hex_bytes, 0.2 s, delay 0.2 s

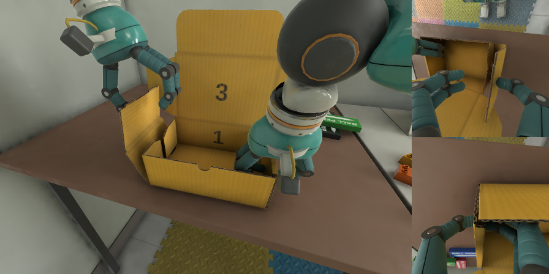R 110 240 226, 6 96 27, -98 1 18, 5, tips 0 -12 128, 12 11 130, -12 9 131. L -96 132 286, 32 94 -7, -92 33 20, 51, tips 0 35 132, 12 -33 133, -12 -33 134. Base. Head 13 34. Camera 1048, 0 56 83, 100 0 0

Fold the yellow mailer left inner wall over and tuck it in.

800800800800800800FFF8008008008008008008008008007FAA3A7787E38007FF95F800800800800800800800800800800800800800800
